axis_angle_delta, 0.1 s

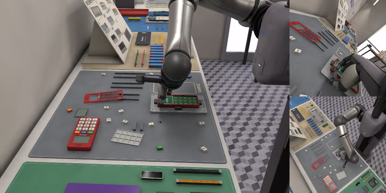R 413 48 43, 15 -8 -99, -2 -100 7, 5, tips 15 25 91, 15 49 92, 5 37 58, -8 35 51. Base. Camera 417 764 473, 5 -86 -50, -100 -6 -1

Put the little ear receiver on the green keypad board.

position: 0.2 -4.1 -0.5; rotation: -0.52 -0.84 -0.15 6.6; gripper: 0.0; thumb: 0.0 0.4 -0.1; index: 0.1 -0.3 -0.2; middle: 0.0 0.0 0.0; ring: 0.0 0.0 0.0
